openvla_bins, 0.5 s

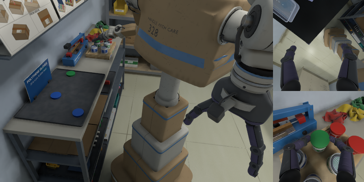R -319 -407 1500, -64 2 77, 70 -40 59, 50, tips 0 -30 146, 0 37 146. L 163 103 378, -6 78 62, -63 -51 58, 126, tips 0 75 146, 0 -74 147. Base. Camera 722, 6 -78 -62

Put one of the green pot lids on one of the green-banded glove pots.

128 133 131 128 128 128 72 128 128 128 128 128 128 128 128 128 128 128 128 255 128 128 128 128 128 128 128 128 128
